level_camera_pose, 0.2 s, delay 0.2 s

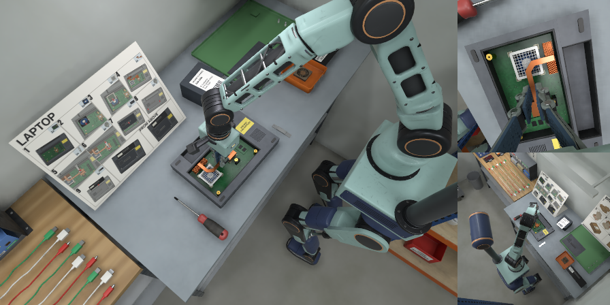R -23 832 391, 0 100 1, -77 0 64, 9. Base. Camera 884, 0 89 45, 100 0 0
R494708348500600501423500564009 B500500500

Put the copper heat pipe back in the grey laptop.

R494710348500600501423500564000
